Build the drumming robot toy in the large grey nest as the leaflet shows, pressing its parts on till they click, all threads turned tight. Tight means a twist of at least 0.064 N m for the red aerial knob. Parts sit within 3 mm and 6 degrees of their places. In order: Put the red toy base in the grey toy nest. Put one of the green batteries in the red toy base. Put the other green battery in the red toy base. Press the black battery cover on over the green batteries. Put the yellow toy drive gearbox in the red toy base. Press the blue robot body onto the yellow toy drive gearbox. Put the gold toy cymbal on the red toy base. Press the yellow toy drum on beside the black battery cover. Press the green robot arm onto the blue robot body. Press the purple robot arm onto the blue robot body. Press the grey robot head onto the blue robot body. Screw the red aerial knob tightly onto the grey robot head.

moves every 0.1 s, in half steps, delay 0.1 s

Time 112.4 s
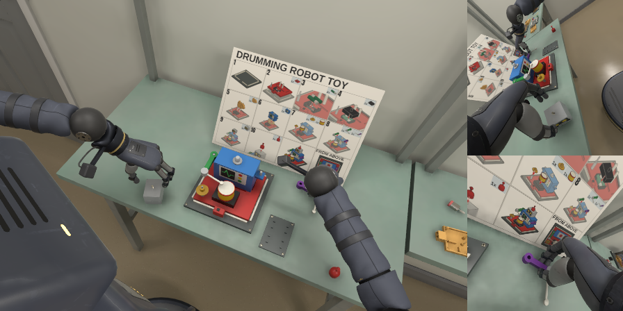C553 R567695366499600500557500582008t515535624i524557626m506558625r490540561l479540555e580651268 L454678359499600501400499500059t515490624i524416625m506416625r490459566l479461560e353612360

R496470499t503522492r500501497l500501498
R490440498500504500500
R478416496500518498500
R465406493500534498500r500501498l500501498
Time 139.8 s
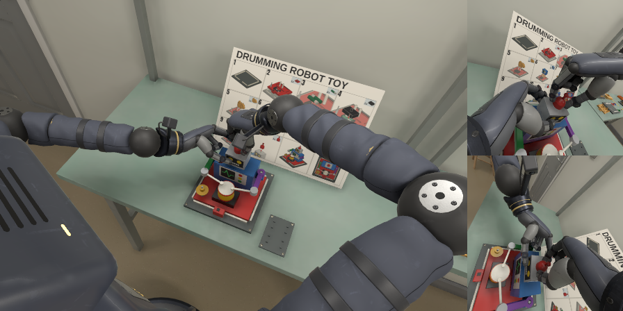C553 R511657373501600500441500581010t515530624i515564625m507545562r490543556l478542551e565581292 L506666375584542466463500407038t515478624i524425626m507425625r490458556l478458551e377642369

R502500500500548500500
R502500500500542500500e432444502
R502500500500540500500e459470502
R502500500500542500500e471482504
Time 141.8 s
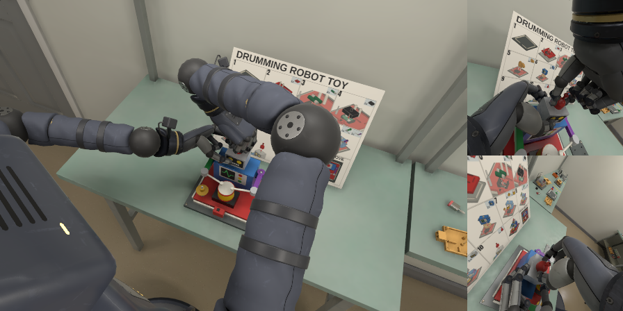C553 R511656373500600500592500461012t514528624i516566625m507545562r490543556l478542551e529583320 L506666375584542466463500407038t515478624i523425626m507425625r490457556l478459551e377642369

hold
Ri500501500
Rt501498500i500501500m500499504r500499502l501498502
R500500500500484500500t501496500i500504500m500499506r500498506l501497503
R502500500500442500500m500501507r500499505l501498505
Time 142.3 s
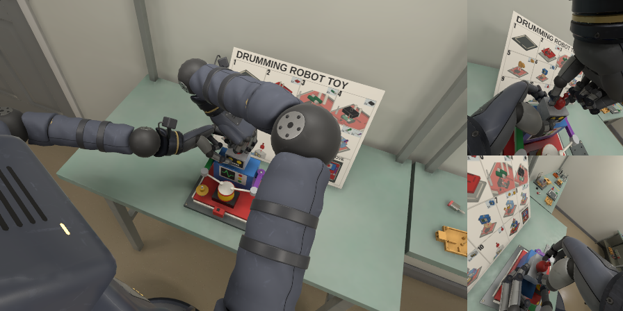C553 R511657373500600500592500461015t514526624i515567625m507545563r490543556l478541551e529583320 L506666375584542466463500407038t515478624i523425626m507425625r490457556l478459551e377642369

R502498498500404500500m500500506r500499503e542466464
R502498498500388500500m500500506r500500502l500500502e568482457
R500498498500388500500r500500502l500500502
R500500500500388500500r500500502
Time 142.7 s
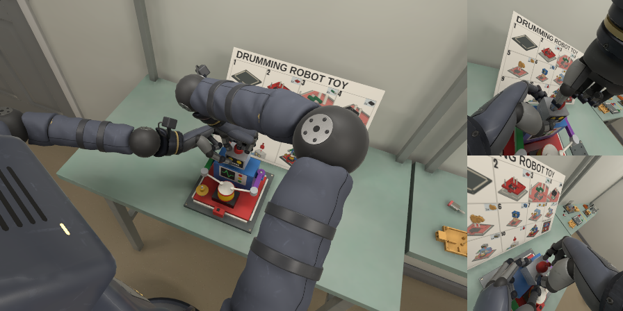C553 R511656373500600500598500520020t515522624i515571625m507544571r490541562l479539556e538579314 L506666375584542466463500407038t515478624i523425626m507425625r490457556l478459551e377642369

R500500500500388500500r500500502
R500500498500388500500r500500502l501500502e588516438
R500500498502392500500r500500502
R502500500502398500500e571530443
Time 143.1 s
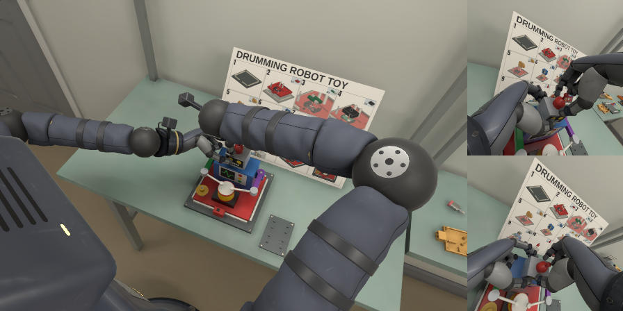C553 R511656373500600499552500586020t515522624i516571625m507544574r490541564l478539558e556581302 L506666375584542466463500407038t515478624i523425626m507425625r490457556l478459551e377642369

R502502500500406502500r500499501l500500501
R502500500500414502500
R502500502500422502500
R502500502500428500500
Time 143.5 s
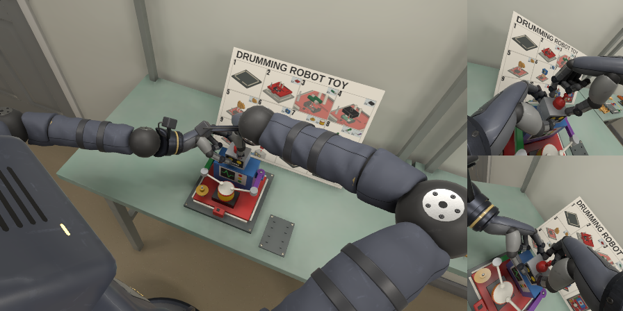C553 R511656373500600500484500599020t515522624i516571625m507544574r490540566l479539559e569588292 L506666375584542466463500407038t515478624i523425626m507425625r490457556l478459551e377642369

R502500502500428500500e525564499
R502500500500424500500e520582510
R502502498500420500500
R500502498500414500500
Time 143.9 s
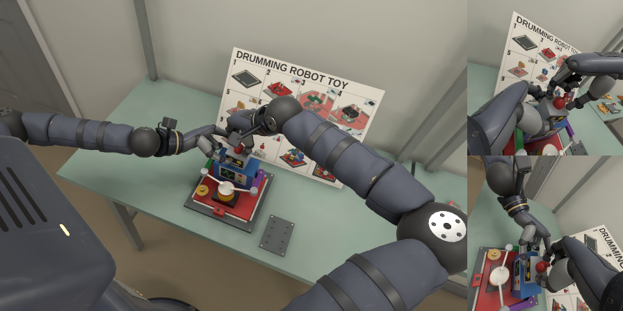C553 R511656373500600500435500576020t515522624i516571625m507544574r490540566l479539560e574601292 L506666375584542466463500407038t515478624i523425626m507425625r490457556l478459551e377642369

R498500500500406500500
R500500500500398500500e459536561
R500502500500392500500
R498500500500388500500
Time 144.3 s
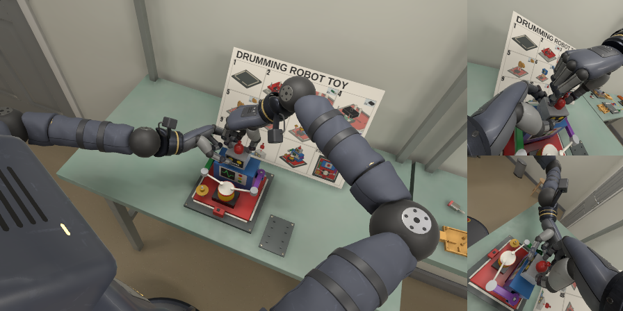C553 R511656373500600500402500519021t515522624i516571625m507544574r490540566l479539560e570612301 L506666375584542466463500407038t515478624i523425626m507425625r490457556l478459551e377642369

R498500500500386500500e412504582
R500500500500386498500t501502500i500497500
R500500500501386496500t501507499i501492499m500500499r500500498l500500498e404486562
R500500500500396498500t500501500i499499500m500500501r500500501l501500500e410464549
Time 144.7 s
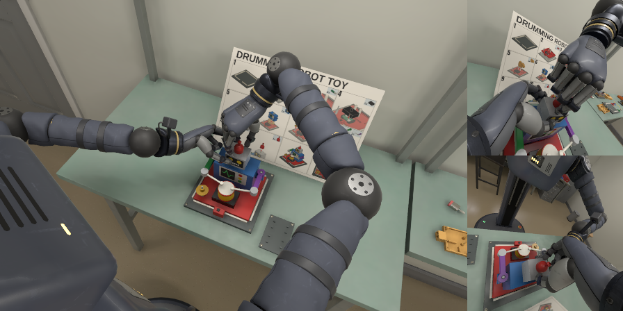C553 R511656373499600500420499441020t515522624i516571625m507544574r490540566l479539560e553614317 L506666375584542466463500407038t515478624i523425626m507425625r490457556l478459551e377642369

R500500500500410498500t500506499i500495499m500500499r500500499l500500499e420432533
R502498500501420496500t499501501i499500501m499500501r500500501l500500501e424422521
R504496501501444496500t500502500i500496500e447446510
R502498500t500497501i500497501
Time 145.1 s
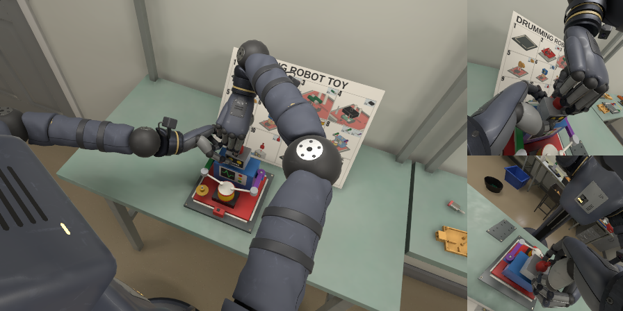C553 R511657373500600500476500403013t515527624i515566625m507544573r490540565l478539559e535603325 L506666375584542466463500407038t515478624i523425626m507425625r490457556l478459551e377642369

Ri500494500
R502502500500500500500t500504499i500494498
Rt501511497i502490496m500500497r500500498l501501498
R500500500t501516496i502486495r500500497
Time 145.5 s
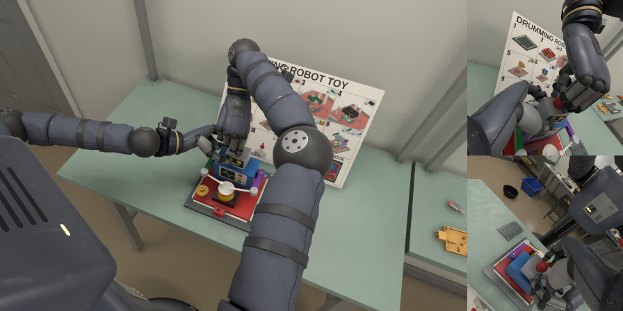C553 R511656373500600500486500401014t515526624i515564626m506544574r490540566l478539559e533600325 L506666375584542466463500407038t515478624i523425626m507425625r490457556l478459551e377642369

Rl501501497
Rt501512497m500500497r500500497
Rm500500497r500500497l500500498
Rl500500498
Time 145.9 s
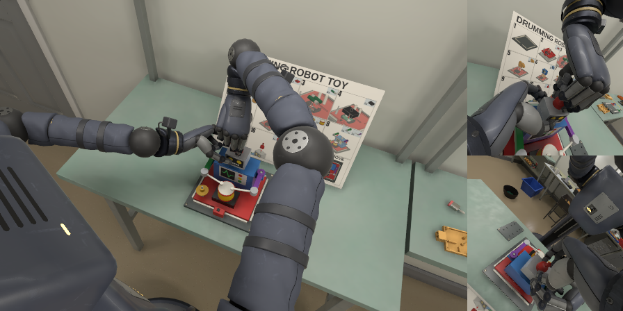C553 R511657373500600500486500401010t516529624i515563625m506544570r490540562l479540556e533600325 L506666375584542466463500407038t515478624i523425626m507425625r490457556l478459551e377642369

Rm500500497r500500497l500500498
Lt501475494m499513496
Rm500500497r500501497l500501498
R500500500502532500500
R500500500502578500500m500500497r500501498l500501498e546498483
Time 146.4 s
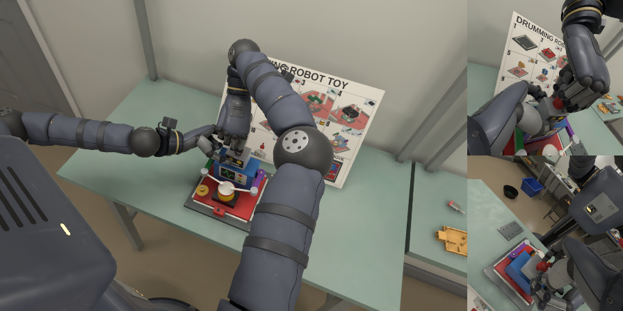C553 R511657373500600500484500401010t516529624i515564625m506544566r490540558l478541553e533600325 L506666375584542466463500407038t515479624i523425626m506425625r490457556l478459551e377642369

R500500500500604500500e574506466
R500500500500612502500e596514452
R502500500500614502500m500501498r500501499l500501499e607522438
R502498500500614500500
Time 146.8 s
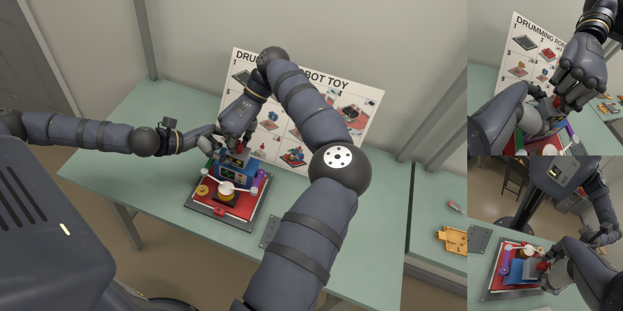C553 R511657373500600500421500439010t516529624i515564625m506544564r490541557l478541552e547602319 L506666375584542466463500407038t515478625i523425626m506425625r490457556l478459551e377642369

R502498500502614500500
R500498500502614500500t500512497r499501499e574472417
R502500500502612500500e555454421
R502500500502610500500e531434431
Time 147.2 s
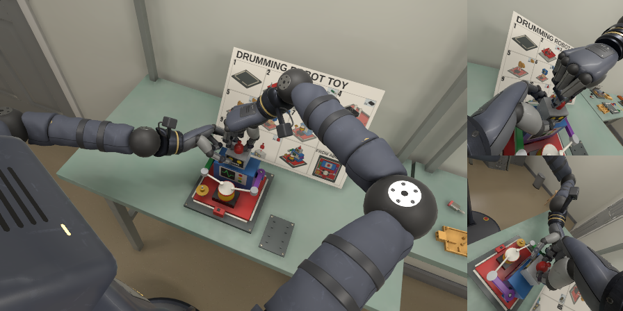C553 R511657373501600499401501517011t516529624i515564625m506545562r490542556l478542551e565600303 L506666375584542466463500407038t515478625i523425626m506425625r490457556l478459551e377642369

R502498500502602502500
R500498500502592500500e473396464
R498500500502584500500e432372482
R498498500502568500500t501510498i502489497r500501500
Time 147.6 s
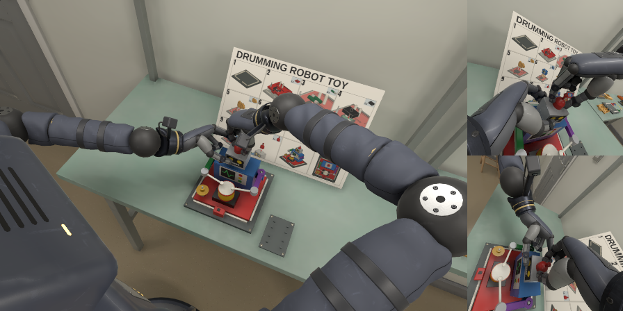C553 R511657373500600500443500582011t515529624i515563625m506545562r490542556l478542551e562576292 L507666375584542466463500407038t515478625i523425626m506425625r490457556l478459551e377642369

R500498500500550500500t501506498i501494498
R502498500500542500500m500500501e422434502
R502500500500540500500i501493498e444458503
R500498500500540500500t501505499i500495499e462476505
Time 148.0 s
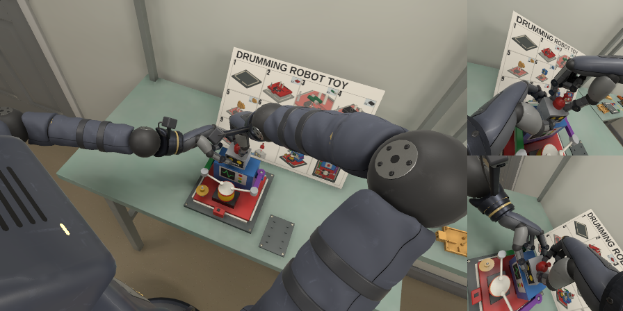C553 R511657373500600500470500595011t515528624i515564625m506545563r490543556l478542551e549563292 L506666375584542466463500407038t515478625i523425626m506425625r490457556l478459551e377642369

R500498500500546500500m500500501r500500501l501499501e466480505
R500498500500556500500m500499502r500499501e469488510
R500500500500566500500e485502515
R500500500500572500500e497516524
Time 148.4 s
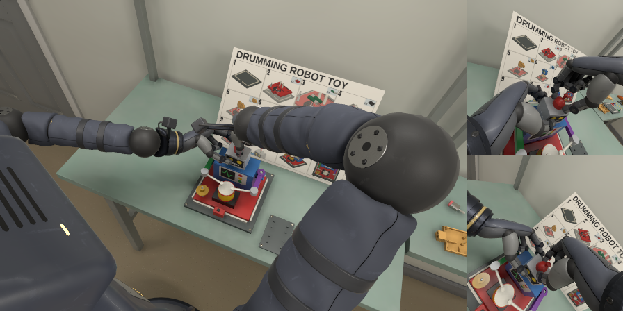C553 R511657373501600500506500600011t515528624i515564625m506544564r490542557l478541552e542559293 L506666375584542466463500407038t515478625i523425626m506425625r490457556l478459551e377642369

R500500500502586502500e500532539
R500500502502602502500t501506499i501493498r500500501e499548557
R500498502500612500500t501508499i501492498m500501500r500501500e496566571
R500498500498614500500t502510498i501491498m500501499r500501499e493582576
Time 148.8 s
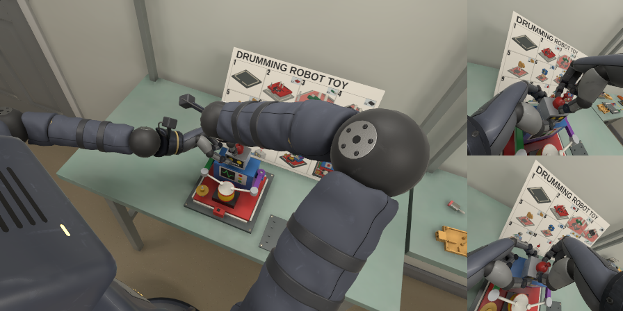C553 R511657373500600501567500575011t514528624i515563625m506544565r490542557l478541552e542565301 L506666375584542466463500407038t515478625i523425626m506425625r490457556l478459551e377642369

R500500500498614500500t503512497i502490497l500500499e487590573
R500500498500614500500t503513497i502488497
R500500498500614500500t503514496i502487496m500500499e445540550
R498500500498604500500t502510497i501490497
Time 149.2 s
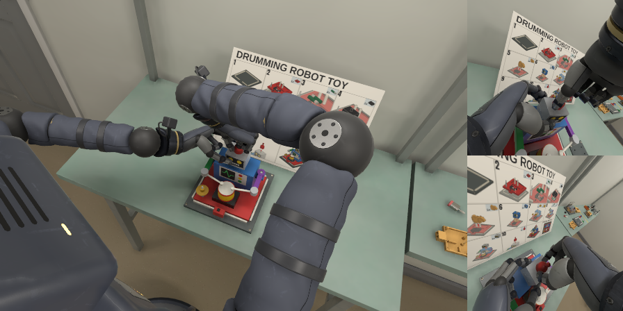C553 R511656373500600501600500501010t515529624i516563625m506545564r490543556l478541551e538582315 L506666375584542466463500407038t515479625i523425626m506425625r490457556l478459551e377642369

R498500500498566502500t500503499i500497499
R500498500500524502500t499499500i500501500m500500501
Rt500497500i500502500
R500500500500500500500t500497500i500503500
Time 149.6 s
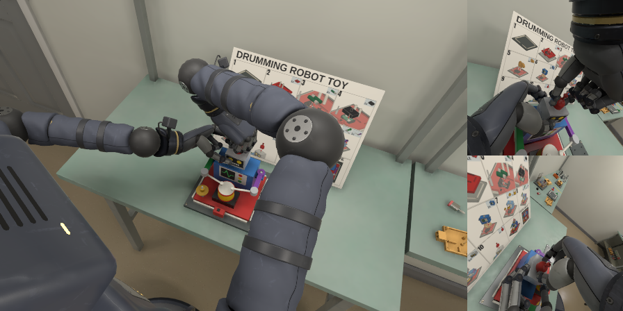C553 R511656373500600500592500462013t514527624i515565625m506545563r490543556l478541551e532586321 L506666375584542466463500407038t515479625i523425626m506425625r490457556l478459551e377642369

Rt500497500i500503500
Rt500498500r500500501l500500501
Ri500502500m500498503r500500503l501498503
R500500498500492500500t501497500i500504500m500500506r500499504l501498505
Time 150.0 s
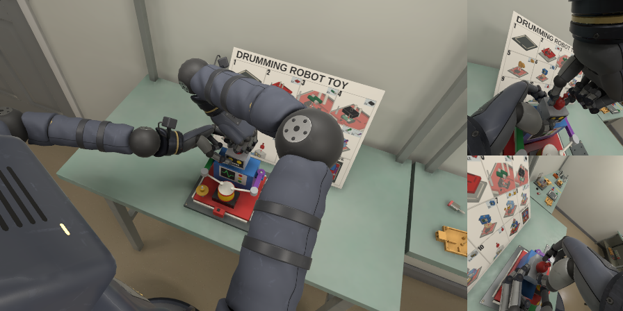C553 R511657373500600500592500462017t514524624i515568625m506545564r490543557l478541552e531586321 L506666375584542466463500407038t515479625i523425626m506425625r490457556l478459551e377642369

R500500500500454500500m500500506r500497505l500499503e514478482
R500498500500414500500m500500503r500497504l500500502
R500498498500392500500m500500502r500498504l500500502
R502498498500388500500m500500502r500500502e567472451
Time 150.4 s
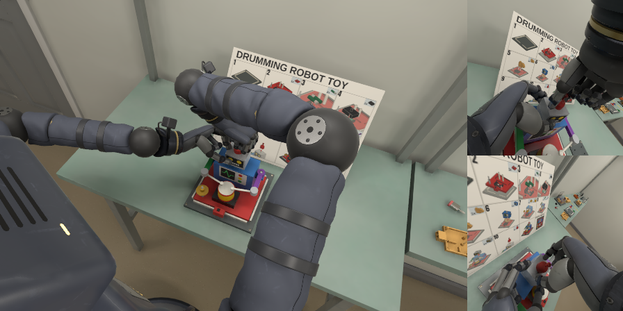C553 R511657373500600500600500503021t515522624i515572625m506544570r490540562l478540556e535583318 L506666375584542466463500407038t515479625i523425626m506425625r490457556l478459551e377642369

R502500500500388500500r500500502 Lt500475493m500513496
R500500500500388500500m500500502r500500502l500500502e581494441
R498500498500388502500m500500502r500500502
R500500498500390502500m500500502e585522436
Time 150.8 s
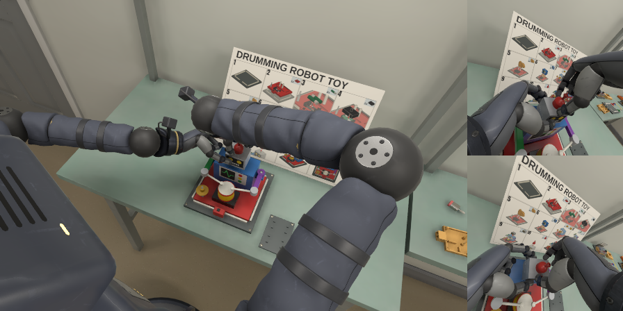C553 R511657373500600500565500576021t515522624i515572625m506544572r490540565l478539558e550579307 L506666375584542466463500407038t515479625i523425626m506425625r490457556l478459551e377642369

R502500500502396500500m500500502l501500501
R502500500502402500500e558522447
R502500500500412502500
R502500502500422502500
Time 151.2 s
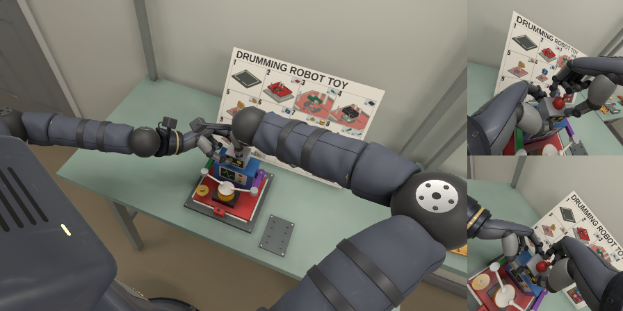C553 R511656373501600500495500600021t515522624i515572625m506544574r490540566l479539559e565584294 L506666375584542466463500407038t515479625i523425626m506425625r490457556l478459551e377642369

R502500502500428502500
R502500502500426500500e531570498
R502500502500424500500e529596508
R502502500500422500500
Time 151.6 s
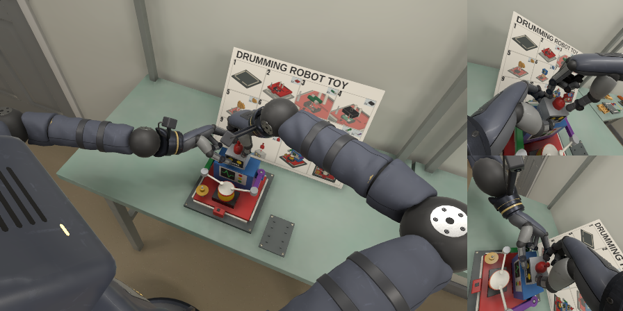C553 R511656373500600500438500578021t515522624i515572625m506544574r490540566l479539559e574600292 L506666375584542466463500407038t514479625i523425626m506425625r490457556l478459551e377642369

R502502498500418500500
R498500500500408500500
R498502500500400500500e464538556
R500502500500394500500
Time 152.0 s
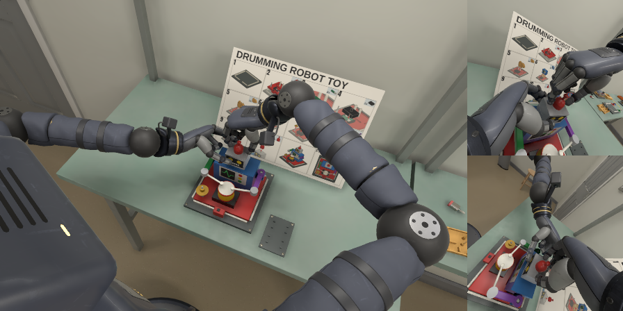C553 R511656373500600500406500533021t515522624i515572625m506544574r490540566l479539559e572610297 L506666375584542466463500407038t514479625i523425626m506425625r490457556l478459551e377642369

R500500500502390500500
R500500500500386500500e416510581
R500500500500386498500t500501500i500498500
R498500500500386498500t500506499i500494499m500500499r500501499l500500499e402488568
